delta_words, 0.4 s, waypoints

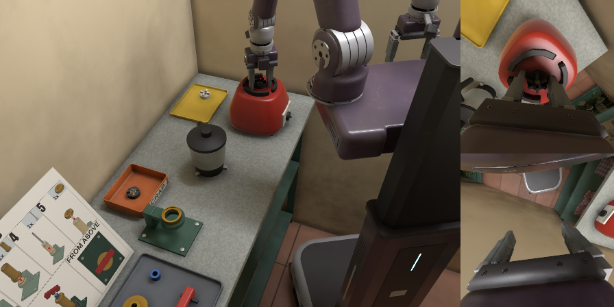R 476 619 981, 0 100 0, -99 0 -12, 94. L 70 750 1069, -1 100 0, 99 1 17, 47. Base. Camera 899, -2 71 71, 100 4 0

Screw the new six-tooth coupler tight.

R right 0 L right 0 cw 2 close 46 B500500500
